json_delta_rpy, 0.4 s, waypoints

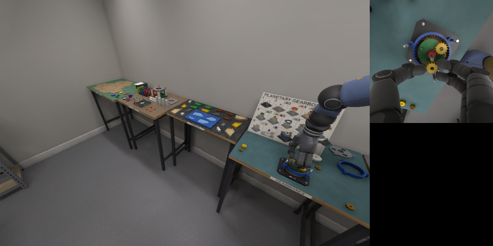R 486 -650 71, -1 1 -100, -88 48 1, 20, tips 0 -23 159, 15 20 160, -15 20 160. Base. Camera 140 -24 615, 82 -15 -56, -18 -98 -1

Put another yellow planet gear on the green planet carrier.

{"arm": {"position": {"x": -0.2, "y": -0.7, "z": -12.1}, "rotation": {"roll": 0.0, "pitch": 0.2, "yaw": 0.2}, "grip": 0.04, "thumb": {"thumb_x": 0.0, "thumb_y": 3.0, "thumb_z": -1.0}, "index": {"index_x": 0.0, "index_y": -2.7, "index_z": -1.0}, "middle": {"middle_x": 0.0, "middle_y": -2.7, "middle_z": -1.0}}, "base": {"forward": 0.0, "left": 0.0, "turn_left": -0.1}}
